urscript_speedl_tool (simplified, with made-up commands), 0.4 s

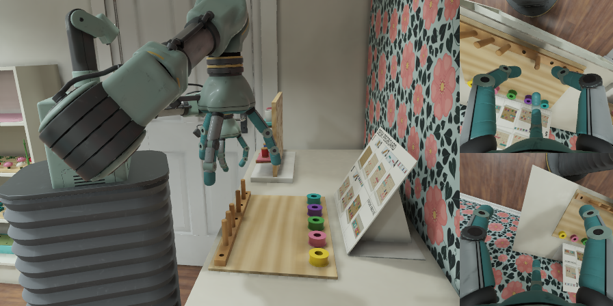R -9 179 597, 0 100 0, 38 0 93, 142, tips 0 -82 147, 71 41 147, -71 41 147. L -16 337 1096, 7 100 -6, -64 9 76, 57, tips 0 37 147, 32 -19 146, -32 -19 147. Base. Camera 530, -1 26 96, 100 5 0

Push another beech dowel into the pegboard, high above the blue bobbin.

right: speedl(in_tool([0.000, 0.000, 0.000, 0.00, 0.00, 0.00]), a=5)
right: rq_move(0)
right: set_thumb([0.000, 0.000, 0.000])
right: set_index([0.000, 0.000, 0.000])
right: set_middle([0.000, 0.000, 0.000])
left: speedl(in_tool([0.143, -0.157, 0.089, -0.14, 0.02, 0.42]), a=5)
left: rq_move(152)
left: set_thumb([0.000, 0.000, 0.000])
left: set_index([0.000, 0.000, 0.000])
left: set_middle([0.000, 0.000, 0.000])
set_base([0.000, 0.000, 0.000])
